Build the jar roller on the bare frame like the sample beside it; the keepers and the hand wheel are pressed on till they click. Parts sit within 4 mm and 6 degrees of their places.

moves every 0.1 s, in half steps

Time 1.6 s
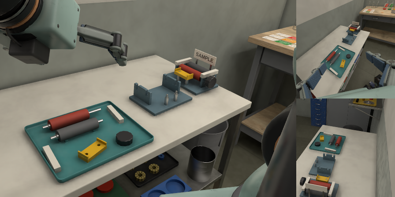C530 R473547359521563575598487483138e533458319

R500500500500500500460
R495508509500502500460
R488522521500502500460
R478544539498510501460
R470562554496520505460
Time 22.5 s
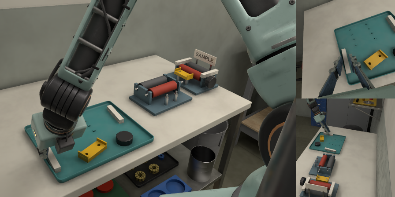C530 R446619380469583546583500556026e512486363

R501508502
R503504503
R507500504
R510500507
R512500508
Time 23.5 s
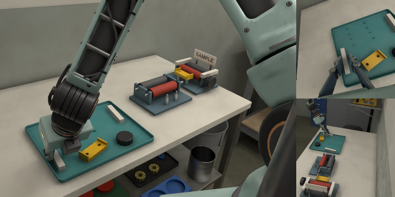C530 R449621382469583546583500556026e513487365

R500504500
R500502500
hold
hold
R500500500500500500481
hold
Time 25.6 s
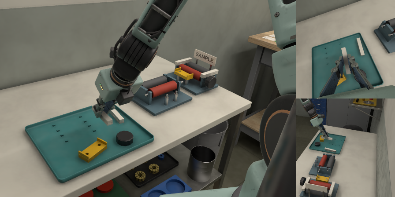C530 R475607416467583545581500559016e540475363

R567492584
R569492585502498501500
R567490584502498501500
R567490584
R569490585500498500500
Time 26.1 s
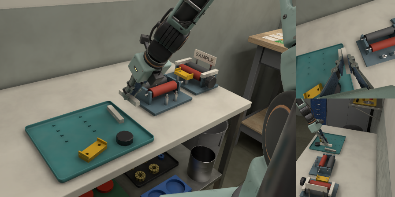C530 R494604439465583544579501561016e552477367

R569490587502498499500
R569490587502496499500
R565492583e504520522
R567490586500498500500
R565492585
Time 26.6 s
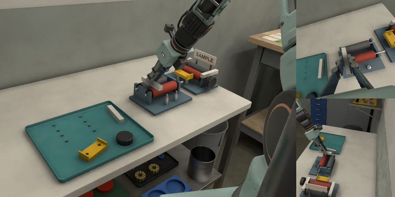C530 R512602463464583543577501564016e555483373

R568496582502498501500
R566498580502498501500
R563502579e504548537
R548510564
R531518542
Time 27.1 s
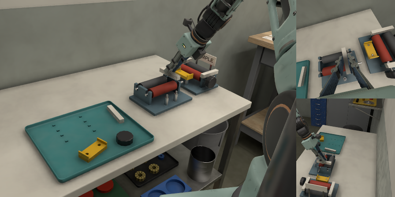C530 R528602483463583542576501565016e557495383

R519518522
hold
hold
hold
hold
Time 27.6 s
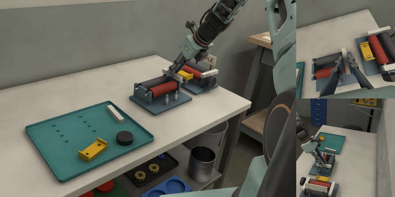C530 R531604487463582543576500564016e558498385

R501504502500498500500
R501506504
R501510504
R499512502
R500510500
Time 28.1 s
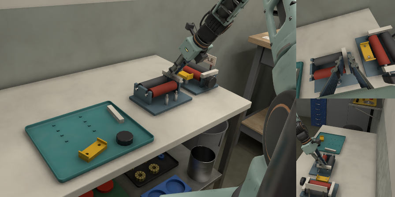C530 R531606488463583543576500565016e559500386

R500508500
hold
hold
hold
R500510500
R500520500
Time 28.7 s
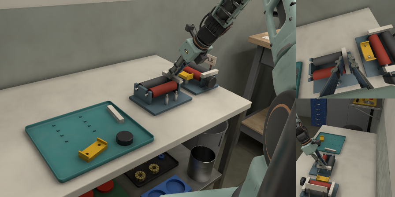C530 R531607488463582543576500565016e559500386

R498528499
R498536499
hold
hold
R498524499
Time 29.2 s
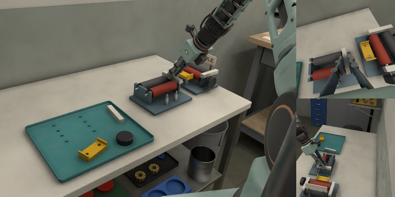C530 R531608488463582544576500565016e559501386

R500514500
R500506500
R499498502
R499496502
hold
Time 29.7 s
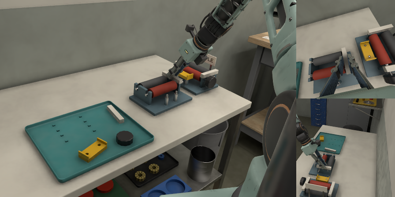C530 R531608488463582543576501565016e559500386

hold
R500496500500498500514
R500498500
hold
R499502498
R502484494
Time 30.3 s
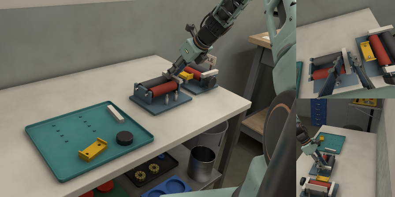C530 R531607488462582543575500566030e559500386

R502466486
R483458464502502501500
R461466441502504501500
R446478428503506503500
R440492426503506503500
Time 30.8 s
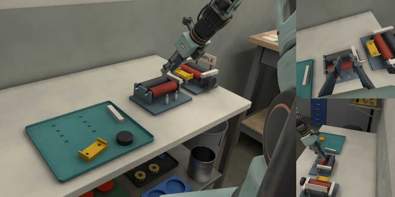C530 R524599476463581546577500563030e558487377

R440502426503506503500
R436506425503506505500
R438508428503506505500
R436512425503506503500
R438512426505506504500e571522506
